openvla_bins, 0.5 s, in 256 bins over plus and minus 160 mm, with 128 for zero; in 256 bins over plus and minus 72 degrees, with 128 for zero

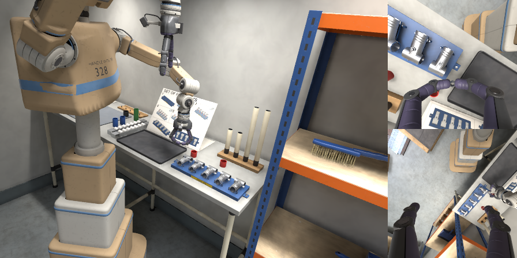R -85 -196 772, -11 91 39, 6 -39 92, 126, tips 0 -74 146, 0 74 147. L -67 82 1242, -11 91 39, -99 -13 3, 5, tips 0 12 130, 0 -10 130. Base. Camera 670, 10 -92 -39

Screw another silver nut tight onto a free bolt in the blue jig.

128 128 128 128 128 128 255 128 128 128 128 128 128 128 128 128 128 128 128 0 128 128 128 128 128 128 198 83 128
